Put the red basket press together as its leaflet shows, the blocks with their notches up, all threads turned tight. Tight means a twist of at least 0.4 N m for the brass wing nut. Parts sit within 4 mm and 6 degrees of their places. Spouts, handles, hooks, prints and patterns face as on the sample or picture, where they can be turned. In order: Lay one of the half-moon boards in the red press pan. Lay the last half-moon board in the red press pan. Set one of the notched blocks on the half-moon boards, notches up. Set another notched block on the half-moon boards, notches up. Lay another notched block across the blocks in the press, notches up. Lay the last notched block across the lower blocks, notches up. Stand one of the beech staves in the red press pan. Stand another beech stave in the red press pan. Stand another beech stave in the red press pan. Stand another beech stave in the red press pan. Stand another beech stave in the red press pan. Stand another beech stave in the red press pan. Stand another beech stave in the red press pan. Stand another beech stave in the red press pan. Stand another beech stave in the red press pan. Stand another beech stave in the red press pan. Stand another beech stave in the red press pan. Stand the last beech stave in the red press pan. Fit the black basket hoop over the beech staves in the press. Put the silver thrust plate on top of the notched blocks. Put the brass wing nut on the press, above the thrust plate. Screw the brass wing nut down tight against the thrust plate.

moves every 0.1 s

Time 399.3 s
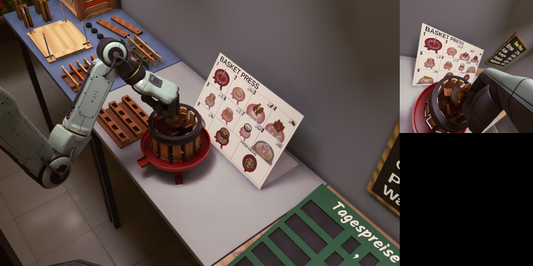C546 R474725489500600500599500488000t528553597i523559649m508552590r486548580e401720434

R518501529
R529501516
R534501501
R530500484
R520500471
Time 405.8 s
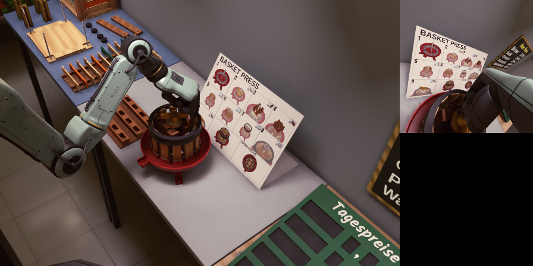C546 R489727492500600500599500489000t528552597i523556648m508552589r486548580e409717439

R500500499i499505502
R502500496
R503500492
R503501490i499502501
R501501490i499503501
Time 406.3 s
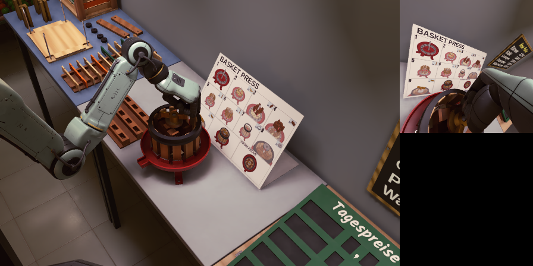C546 R490727490500600500599500489000t528553597i523559649m508552589r486548580e409717438

R500500492i500502501
R500500493
R500500494i500502500
Ri499500500
hold
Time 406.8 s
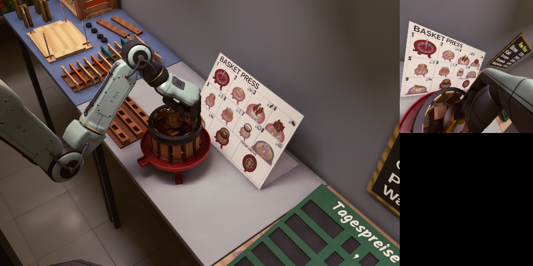C546 R490727487500600500599500489000t528553597i523559649m508552589r486548580e408718437

Ri500499500
Ri499501500
R498500495500502500500
R497500492500504500500
R496500491500504500500
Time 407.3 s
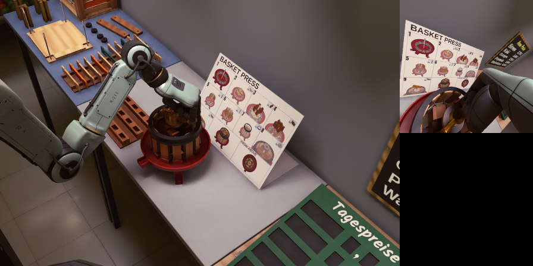C546 R490727486500600501599500486000t528552597i523557649m508552589r486548580e408718436

R496500491500504500500i499502501
R495500491499504500500
R495500492499503500500
R496500493
R497500494500501501500
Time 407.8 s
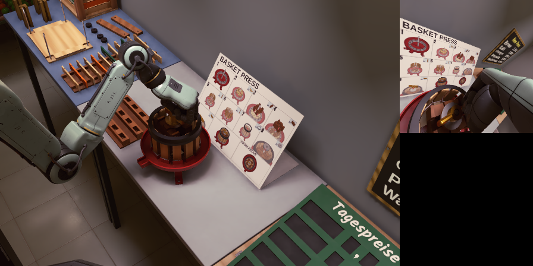C546 R488727484501600501598499481000t528553597i523560650m508552589r486548580e407719435

Ri500499500
hold
Ri500498499
R501500498i500498499
R503499501i500498499
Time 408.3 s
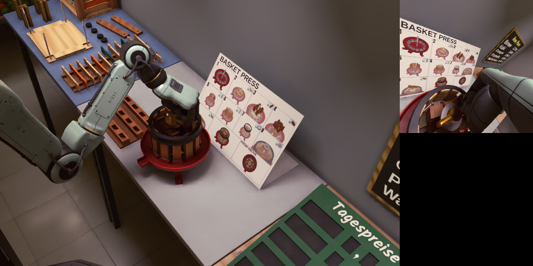C546 R489727484500600501598500480000t528552597i523557649m508552590r486548580e407718436

R503496503
R503494504i499502501
R502489503i499502501
R500482501
R498475499
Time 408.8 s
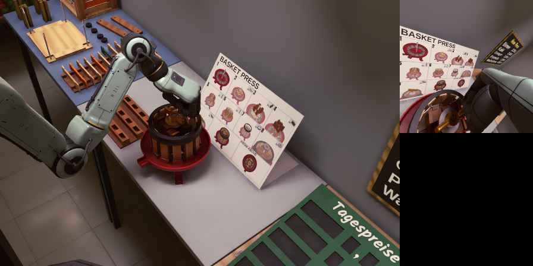C546 R490721485500600501598500480000t528553597i523558649m508552589r486548580e411717439

R497473498
R498480498i500499500
R499492500
R500498500
hold
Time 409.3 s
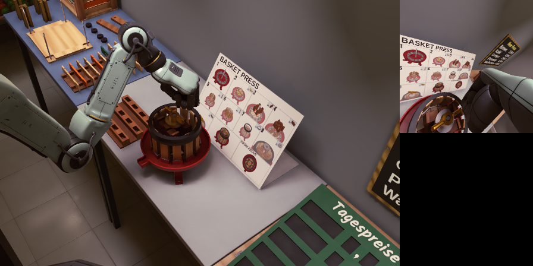C546 R489714485500600501598500480000t528552597i523557649m508552589r486548580e414715442

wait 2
Rt499501501i500503501
Rt499500516i498519504m500501511r500499504
Rt496482543i497542505m499510535r500499524
Rt493449549i499553501m498542554r498528556
Rt494438530i504545497m498567544r497569558
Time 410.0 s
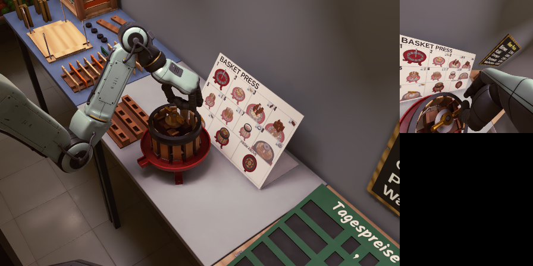C546 R489714485500600501598500480028t523534640i521596654m506565629r486550612e414715442

Rt497458508i503524496m499558521r498569535
Rt499481498i505516496
Rt499492499i503512497m500511500r500517498
Rr500510498
Rr500507499
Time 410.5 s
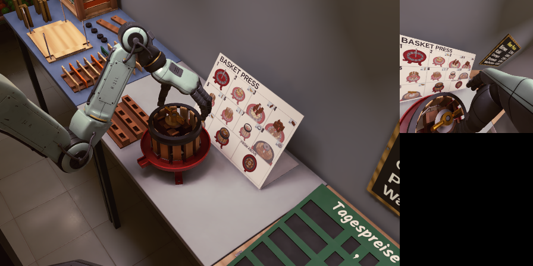C546 R489714485500600501598500480115t519487647i527624650m505625650r484623646e414715442

Rm500501500
hold
hold
hold
hold
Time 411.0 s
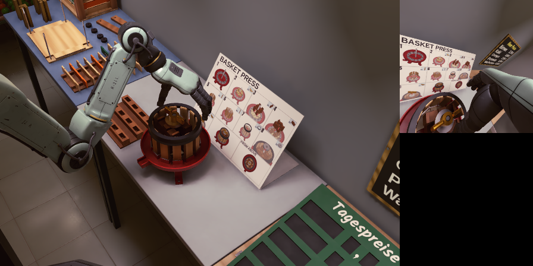C546 R489714485500600501598500480115t519487647i527625649m505625650r484626645e414715442

hold
hold
hold
hold
hold
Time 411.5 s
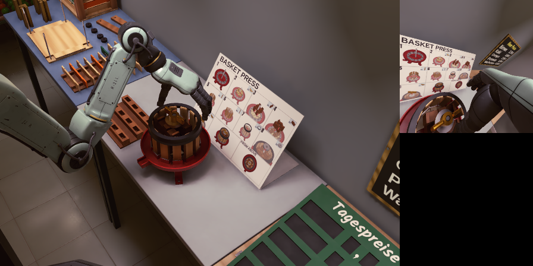C546 R489714485500600501598500480115t519487647i527625649m505625650r484626645e414715442

done
